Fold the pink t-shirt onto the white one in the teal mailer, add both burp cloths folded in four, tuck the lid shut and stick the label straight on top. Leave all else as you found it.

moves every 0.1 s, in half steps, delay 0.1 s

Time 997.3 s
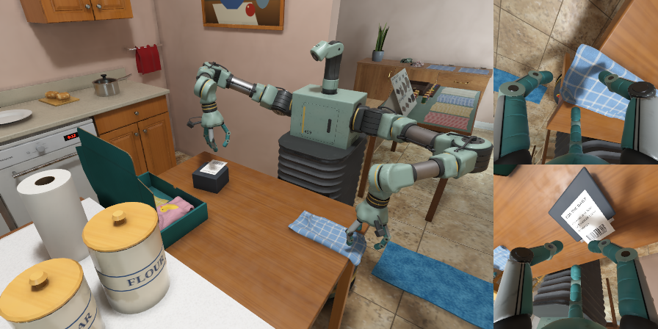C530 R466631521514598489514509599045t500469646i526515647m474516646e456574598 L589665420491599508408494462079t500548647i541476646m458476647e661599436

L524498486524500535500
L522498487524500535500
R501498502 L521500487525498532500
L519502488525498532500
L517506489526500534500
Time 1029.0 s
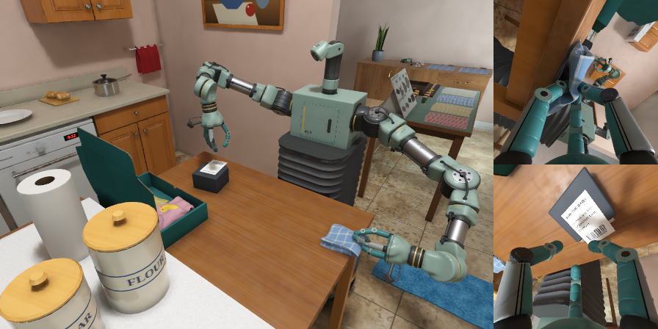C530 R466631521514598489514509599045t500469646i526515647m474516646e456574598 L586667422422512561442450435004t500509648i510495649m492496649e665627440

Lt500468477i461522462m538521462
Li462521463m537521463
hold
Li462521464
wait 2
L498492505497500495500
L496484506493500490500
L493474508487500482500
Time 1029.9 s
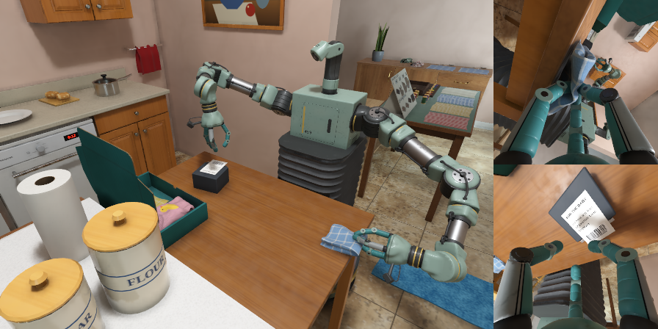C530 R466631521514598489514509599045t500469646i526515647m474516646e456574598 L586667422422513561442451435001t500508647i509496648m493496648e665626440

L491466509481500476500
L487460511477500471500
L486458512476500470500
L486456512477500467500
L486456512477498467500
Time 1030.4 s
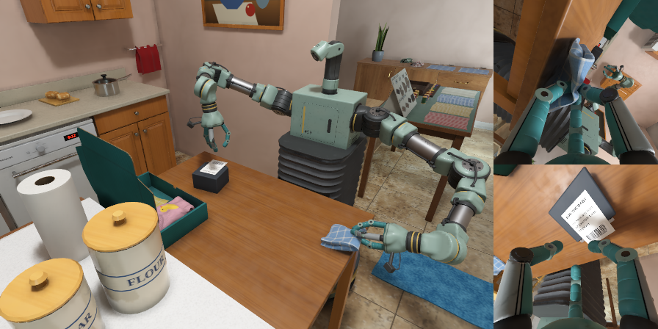C530 R466631521514598489514509599045t500469646i526515647m474516646e456574598 L584661423426533558434453442001t500508647i509496648m493496648e670618441

L484454513477498467500
L484454513477498467500e501454497
L482452513477498467500e495454494
L482452513479498468500e486452494
L479454513479498468500e479458488
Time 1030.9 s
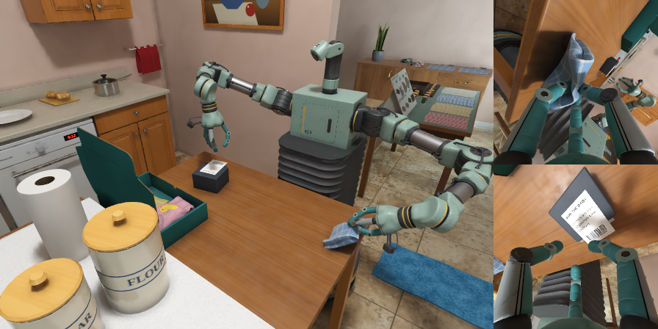C530 R466631521514598489514509599045t500469646i526515647m474516646e456573598 L581653425436558550424461448001t500508647i509496648m493496647e672609441

L479452513479494468500
L477448512480488470500
L473444513482480473500
L470442513485476474500
L470440511487474475500
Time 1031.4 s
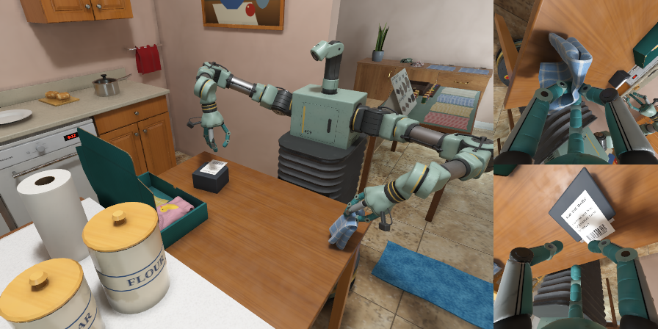C530 R466632521514598489514509599045t500469646i526515647m474516646e456574598 L577644427448577537420471448001t500508647i509496648m493496647e669600440

L467440510487472475500
L466440508487472475500
L464442509486472476500
L463442507487470478500
L462444508491468482500
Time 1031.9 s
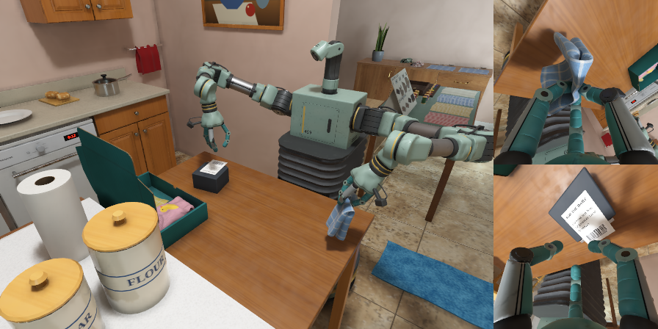C530 R466632521514598489514509599045t500469646i526515647m474516646e456574598 L570633428457588520426479436001t500508647i509496648m493496647e662591438

L459444507494464487500
L456446506496462493500
L455446505497460495500
L454448503497460495500e444450499
L453450501497462495500
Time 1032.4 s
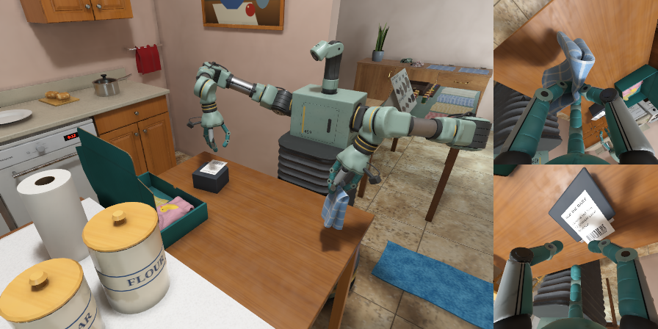C530 R466632521514598489514509599045t500469646i526515647m474516646e456574598 L562623429463593506443482420001t500508647i509496648m493496647e652582437

L458458501497468495500
L467466501497474495500
L480478501
hold
hold
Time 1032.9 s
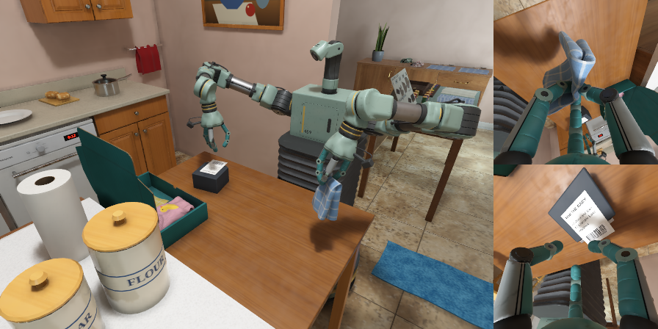C530 R466632521514598489514509599045t500469646i526515647m474516646e456574598 L554615429466594496460482410001t500508647i509496648m493496647e643573437

hold
hold
hold
B499496496
B498485483
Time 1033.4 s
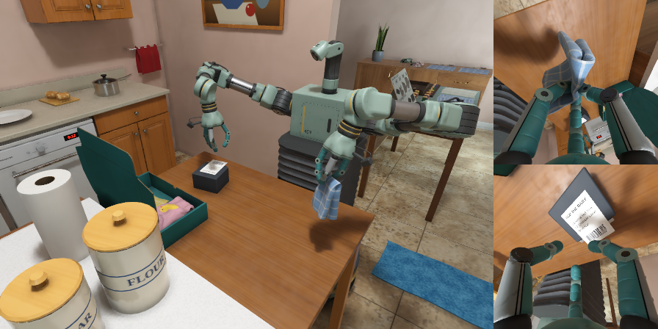C530 R466632521514598489514509599045t500469646i526515647m474516646e456574598 L553614429466594496461482410001t500508647i509496648m493496647e642573437

B495470466
B492457451
B490448442
B489445439
B490449442
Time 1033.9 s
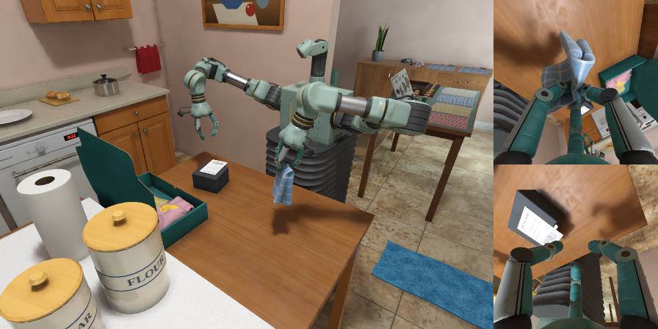C530 R447632557512598487529509595045t500469646i526515647m474516646e451574630 L519614452466594501447482417001t500508647i509496648m493496647e613572444

B492458452
L513500489501498502500 B494471466
B497487483
B501496490
B504497482
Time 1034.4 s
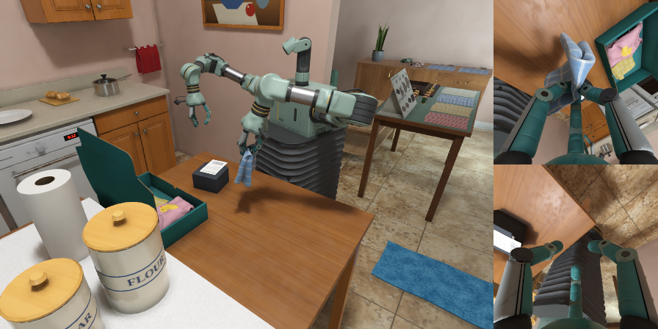C530 R438632588510598485541509591045t500469646i526515647m474516646e450573663 L495614475466594505438482424001t500508647i509496648m493496647e584573457

L498500501 B506494466
B509491452
B511488441
B512485433
B512485428
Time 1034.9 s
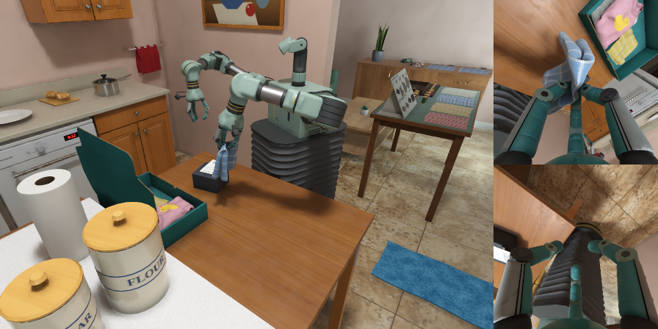C530 R433632610508598484555509583045t500469646i526515647m474516646e456574680 L471615488468594511426482435001t500508647i509496648m493496647e560573457

B513485426
B512486428
B511486433
B510488442
B509491453
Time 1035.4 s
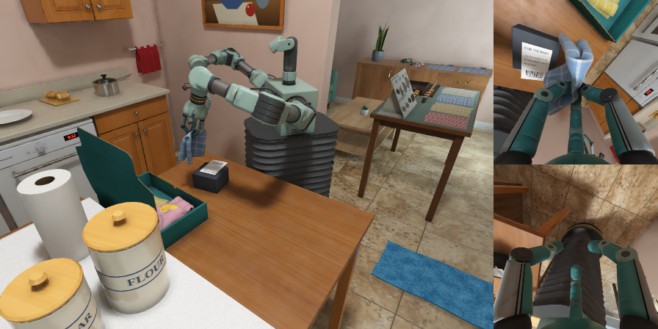C530 R433632647503598483575509566045t500469646i526515647m474516646e474574710 L439615520472594519412482456001t500508647i509496648m493497647e516573467

B506493467
B503496482
hold
hold
hold
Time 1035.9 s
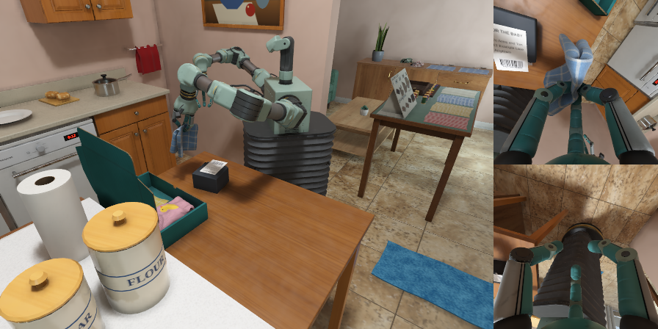C530 R435632659502598482580509559045t500469646i526515647m474516646e483574720 L430614532473594521409482464001t500508647i509495648m493497647e499573474

hold
hold
hold
hold
hold
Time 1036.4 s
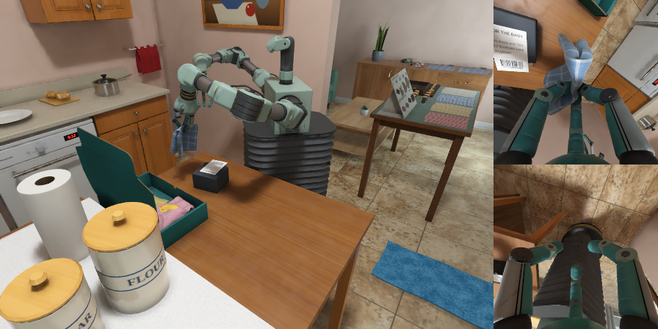C530 R435632658502598483580509559045t500469646i526515647m474516646e482574720 L430614531473594521409482463001t500508647i509495648m493497647e499573474

hold
hold
hold
L490498494501500502500
L475498486503500505500
L453498474506500508500
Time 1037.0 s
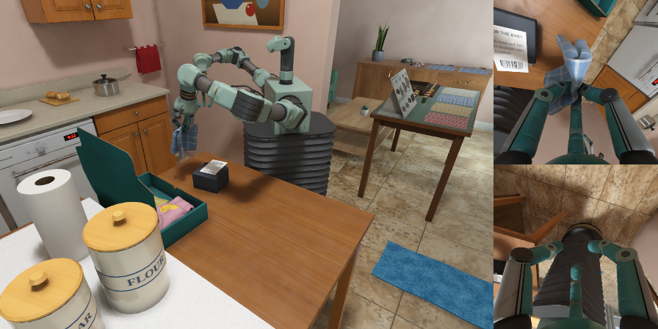C530 R435632658502598483580509559045t500469646i526515647m474516646e482574720 L430614531473594521409482463001t500508647i509495648m493497647e499573474

L437500464507500510500
L428500458510500511500
L425500457509498513500
L423500458509498513500
L424500460509498513500
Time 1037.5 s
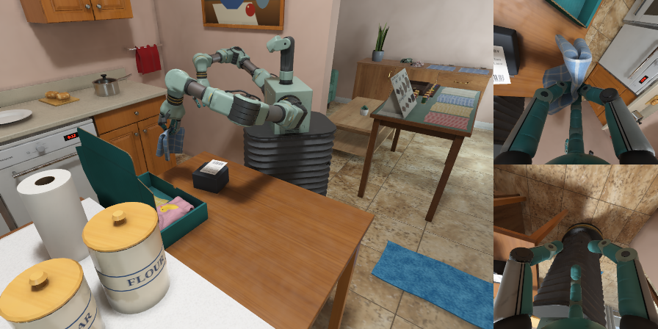C530 R435632658502598483580509559045t500469646i526515647m474516646e482574720 L416615524466590526410478462001t500508647i509495648m493497647e496576474

L422500461509500513500
L422502461510500515500
L421504459510498515500
L422506461513498516500
L423512463513498516500
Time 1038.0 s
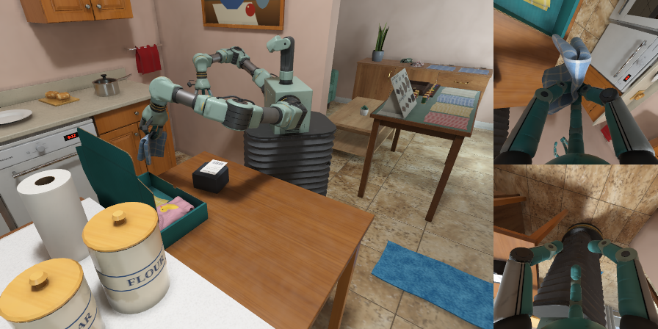C530 R435632658502598483580509559045t500469646i526515647m474516646e483574720 L399615516458585532413473460001t500508647i509495648m493497647e490581477

L423518463511500517500
L424526464511500517500
L428532464512500519500
L432540467513500518500
L436548467514498520500
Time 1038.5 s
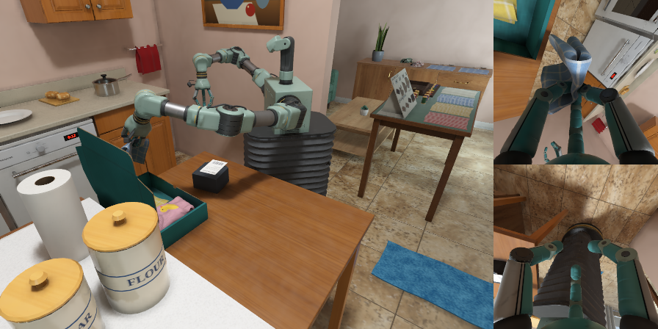C530 R435632658502598483580509559045t500469646i526515647m474516646e483574720 L382620509449577540416467457001t500508647i509495648m493497647e482588482

L445558470513500518500
L455568473513500518500
L469576478513500516500
L478580482512500514500
L487570487510500511500
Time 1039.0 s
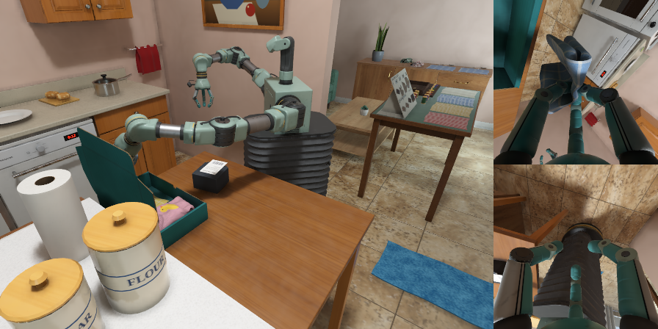C530 R435632658502598483580509559045t500469646i526515647m474516646e483574720 L371633503441566547420462454001t500508647i508495648m493497647e476600487

L494556492506500508500
L500534496
hold
L504502500501498502500
hold
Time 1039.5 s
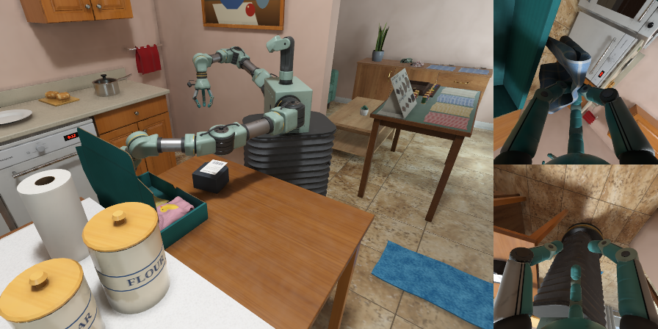C530 R435632658502598483580509559045t500469646i526515647m474516646e483574720 L370643502439562549422460453001t500508647i508495648m493496647e475609488

hold
hold
hold
hold
L505498502
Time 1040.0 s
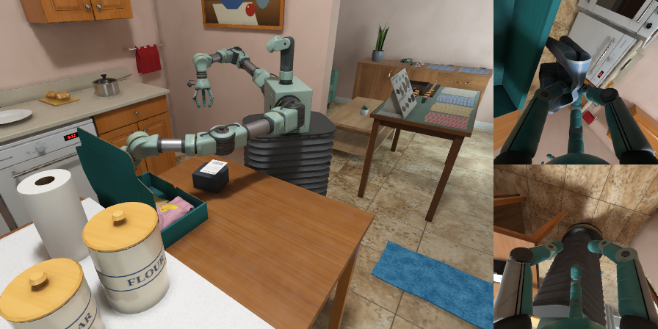C530 R435632658502598483580509559045t500469646i526515647m474516646e483574720 L369643502438561549422460452001t500508647i508495648m493496647e476609487

L508496503
hold
hold
hold
hold
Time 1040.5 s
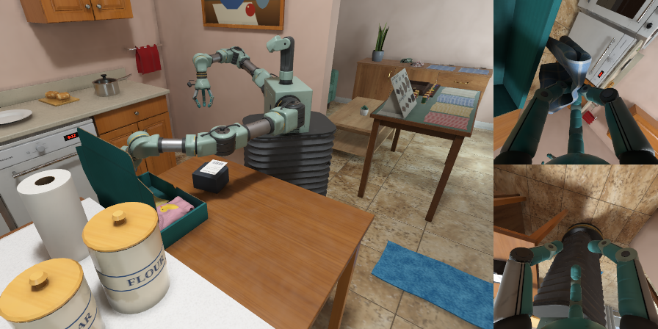C530 R435632658502598483580509559045t500469646i526515647m474516646e483574720 L370643502438562549422460452001t500508647i508495648m493496647e476609487

hold
L508502498
L514506493
L521512485
L528514479
L530516476
L533516477
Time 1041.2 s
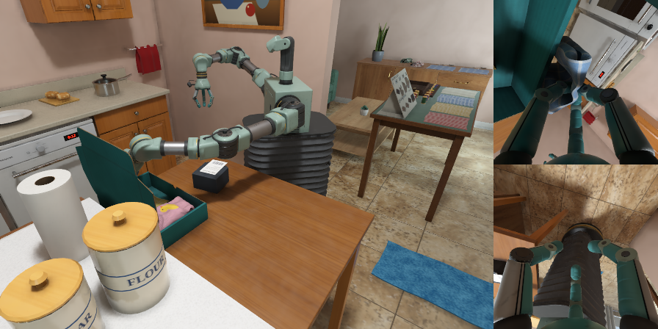C530 R435632658502598483580509559045t500469646i526515647m474516646e483574720 L373645499438562549422460452001t500508647i508495648m493496647e479610484

L534516474499502498500
L534514474
L536512473498500496500
L536512473498500496500
L536512473498500496500
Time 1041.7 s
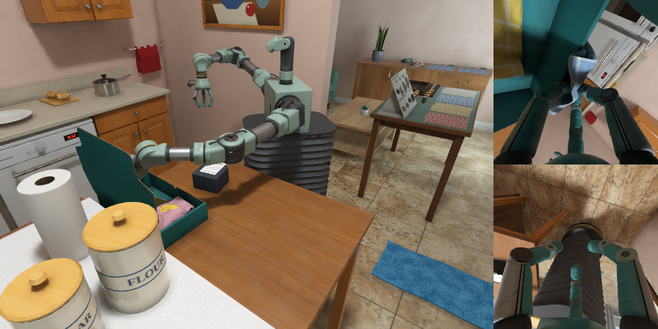C530 R435632658502598483580509559045t500469646i526515647m474516646e483574720 L379649494439563549421461452001t500508647i508495648m493496647e484612478

L536512473497500495500
L534512474495500494500
L534512474494500492500
L535512476491500491500
L533512477490500489500
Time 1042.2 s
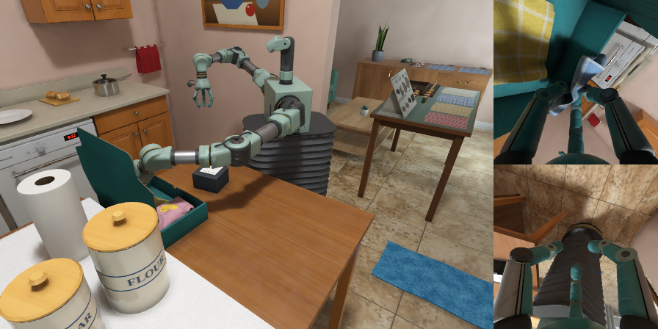C530 R435631658502598483580509559045t500469646i526515647m474516646e483574720 L385652488442567547420462454001t500508647i508495648m493496647e489613473

L528510479493500490500
L521508485494500492500
L515504490
hold
hold
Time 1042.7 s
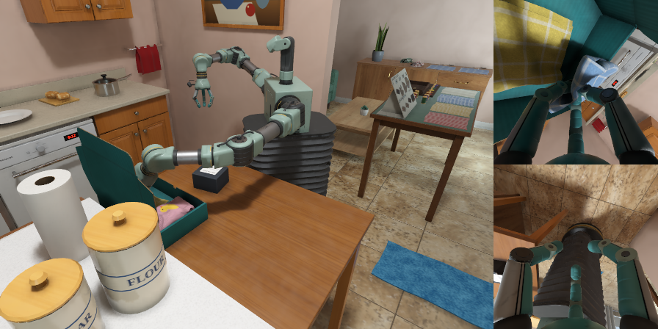C530 R435632658502598483580509559045t500469646i526515647m474516646e483574720 L390654484445572543418465455001t500508647i509495648m493496647e492611471

hold
hold
hold
hold
L501498502
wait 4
L506498499499500498500
L511500495497500495500
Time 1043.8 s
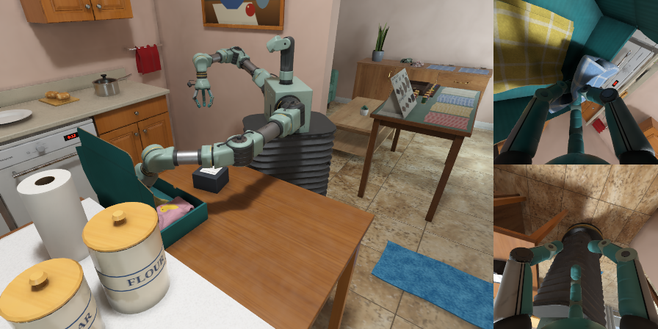C530 R435632658502598483580509559045t500469646i526515647m474516646e483574720 L390655484446572543418465455001t500508647i509495648m493496647e492611471

L517504489494500492500
L522506487493500490500
L524508486490500489500
L526508485489500487500
L525510483488500486500
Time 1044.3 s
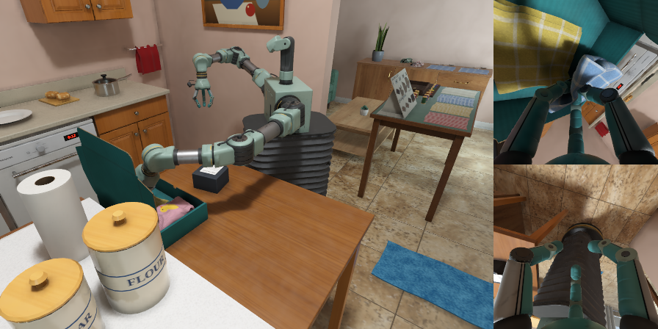C530 R435632658502598483580509559045t500469646i526515647m474516646e483574720 L393656482449576540416467456001t500508647i509495648m493496647e493610471

L524510486488500486500
L524510486487500484500
L522510487487502482500
L521508487487500484500
L517506489488500486500
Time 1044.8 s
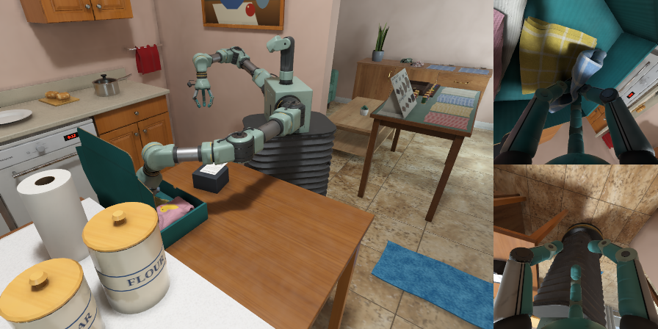C530 R435631658502598483580509559045t500469646i526515647m474516646e483574720 L398659478458584533413473459001t500508647i509495648m493497647e492607471

L513502494
hold
hold
hold
hold
L504502500499500498500
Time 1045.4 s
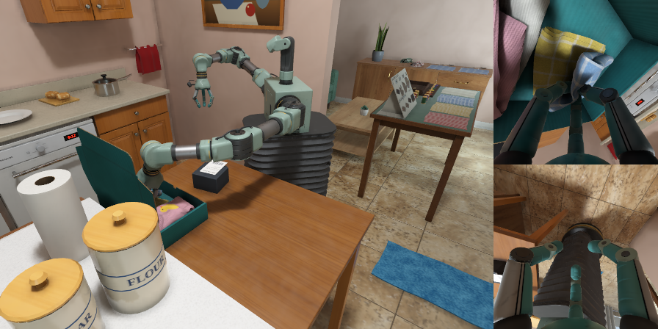C530 R435631658502598483580509559045t500469646i526515647m474516646e483574720 L400660477463588529411476460001t500508647i509495648m493497647e491606472

L504508500
L504508500498500496500
hold
hold
hold
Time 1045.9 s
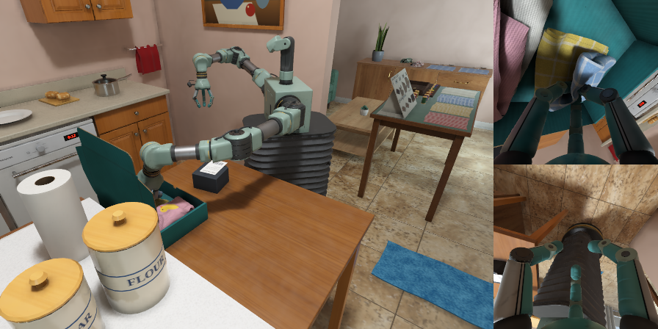C530 R435632658502598483580509559045t500469646i526515647m474516646e483574720 L400662476465589528411477461001t500508647i509495648m493497647e491606472

Lt500470478m536520464
Lt500480486i473515477m526515477
Lt500502496i496502493m503501493
Lt500518500i513492499m485491499
Lt500521501i516490500m482489500
Lt500519502i518489502m481487502
Lt500507500i509495501m491494501
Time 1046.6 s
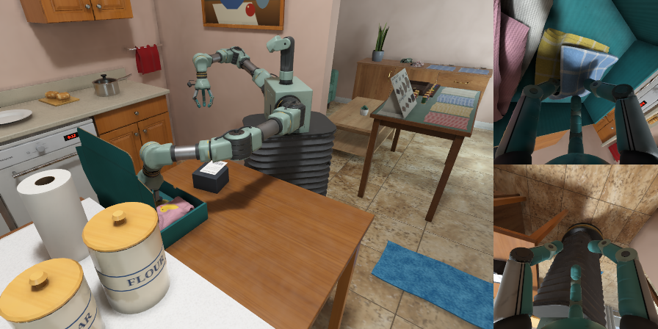C530 R435632658502598483580509559045t500469646i526515647m474516646e483574720 L400662476465589528411478461031t500526647i520489646m480489646e490606472

Lt500501500i502499500m498499500
Lt500498500m501501500
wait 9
L508492498
L511484495
L517474489
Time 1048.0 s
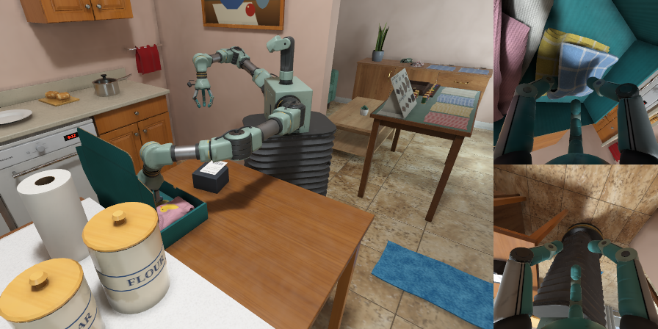C530 R435632658502598483580509559045t500469646i526515647m474516646e483574720 L400662476465589528411478461040t500528646i525486646m475486646e491606472

L521466487
L524460486
L528460484
L529460486
L529460486
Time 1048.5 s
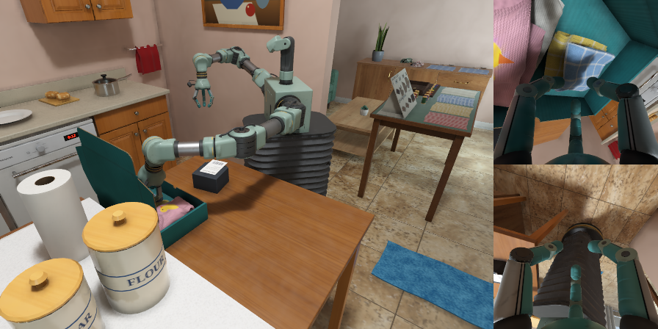C530 R435631658502598483580509559045t500469646i526515647m474516646e483574720 L404655473465589528411477461040t500528646i525486646m475486646e494603469

L529460490498500501500
L527458491497500499500
L528458493495500498500
L529456495494500496500
L530458498494500496500
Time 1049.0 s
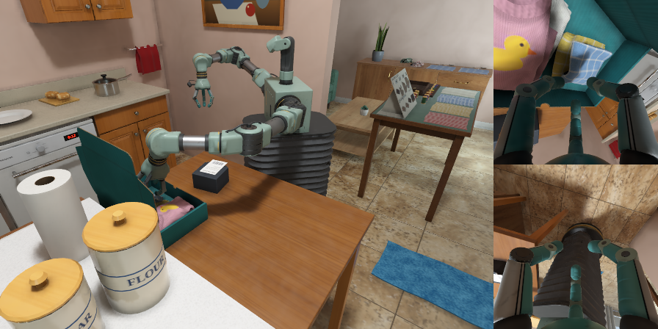C530 R435631658502598483580509559045t500469646i526515647m474516646e483574720 L409647471465590527411477461040t500528646i525486646m475486646e500599466

L529456499493500495500
L528456502493500495500
L527458504494498496500
L524464504494498496500
L520472504
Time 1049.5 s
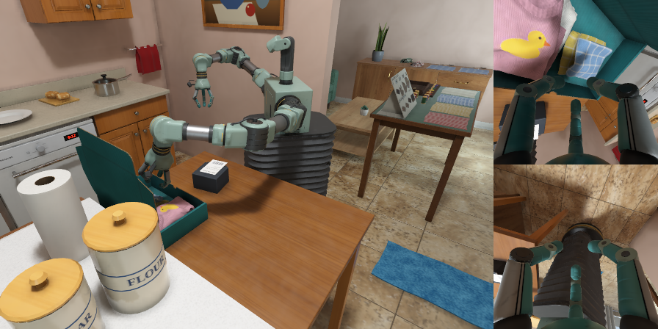C530 R435632658502598483580509559045t500469646i526515647m474516646e482574720 L415639471468592522410478461040t500528646i525486646m475486646e504594464

L513480503
hold
L504494503
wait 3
L496500504497500499500
L486506507
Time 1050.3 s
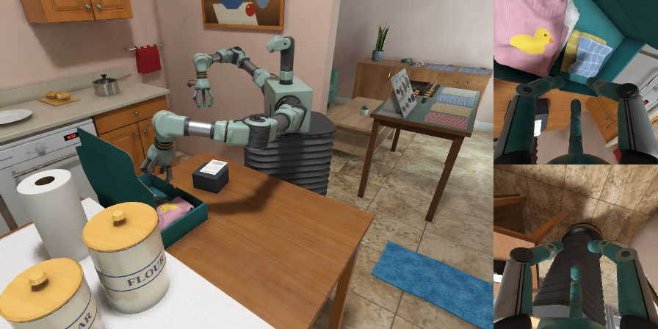C530 R435632658502598483580509559045t500469646i526515647m474516646e482574720 L417636471468593521410478462040t500528646i525486646m475486646e505592464

L473514513497500495500
L464520518496500493500
L461524520496500493500
L461528520496500491500
L462532519496500491500
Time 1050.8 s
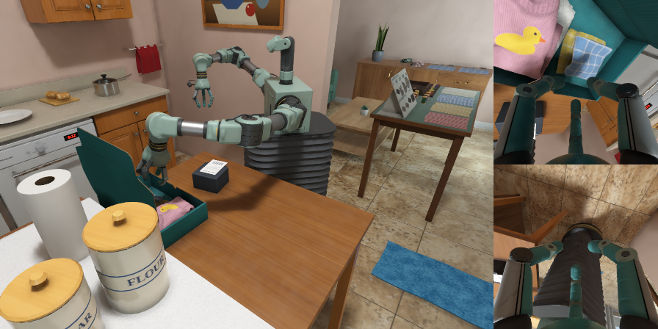C530 R435632658502598483580509559045t500469646i526515647m474516646e482574720 L411640473472594519410480462040t500528646i525486646m475486646e498592468

L464534518494500492500
L468536516494500492500
L470540515494500492500
L473542513496500493500
L478544513496500493500
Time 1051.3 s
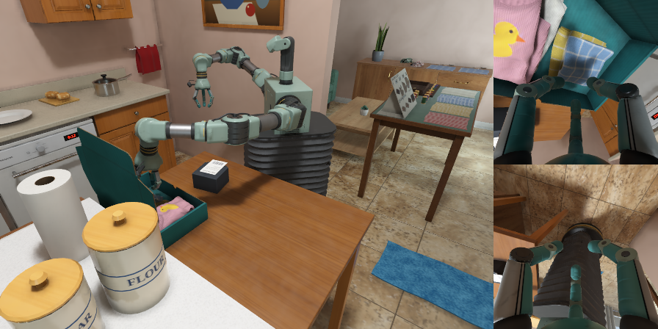C530 R435632658502598483580509559045t500469646i526515647m474516646e483574720 L404647476478596515408485463040t500528646i525486646m475486646e487594476

L481546512496500493500
L485548510
L490550507497500495500
L494552505
L497552504
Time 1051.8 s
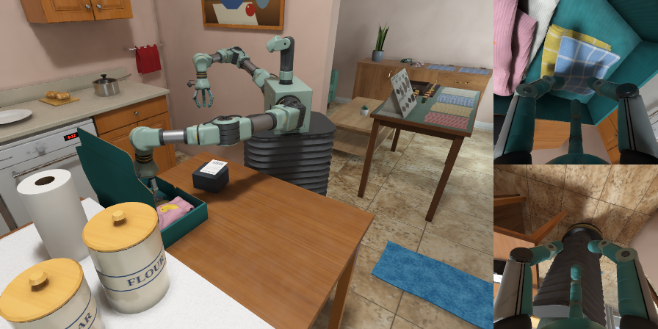C530 R435632658502598483580509559045t500469646i526515647m474516646e483574720 L399658479483598514408489463040t500528646i525486646m475486646e480599483

L501552502
L504544503
L504534500
L504518500
L503508501
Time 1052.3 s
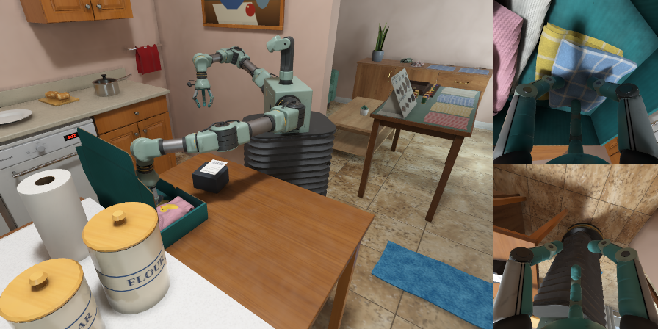C530 R435632658502598483580509559045t500469646i526515647m474516646e483574720 L399668479484598513408489463040t500528646i524486646m475486646e478605484

hold
Li501499501
hold
hold
Li502498501
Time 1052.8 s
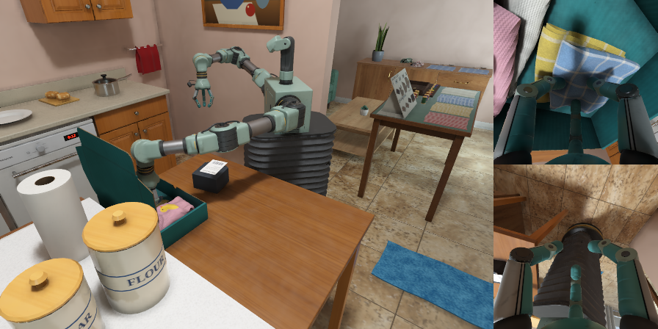C530 R435632658502598483580509559045t500469646i526515647m474516646e483574720 L399669479483598513408489463039t500528646i523487646m475486646e478605485

L505498502i502498502
L505488502i503498502
L504474500
L503452501
L504434500
L509420500499502503500i499500499
